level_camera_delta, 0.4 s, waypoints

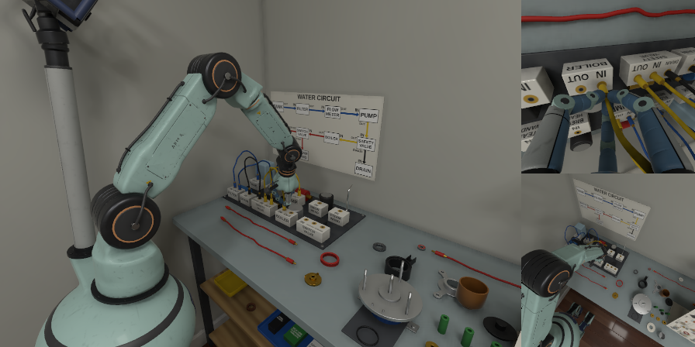R 65 501 943, -5 94 35, -17 -35 92, 3, tips 0 -13 145, 7 3 146, -7 3 147. Base. Camera 590, -2 38 93, 100 5 0

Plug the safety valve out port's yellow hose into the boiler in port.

R504508499500500500501t500512494i479489486m520489486 B500500500
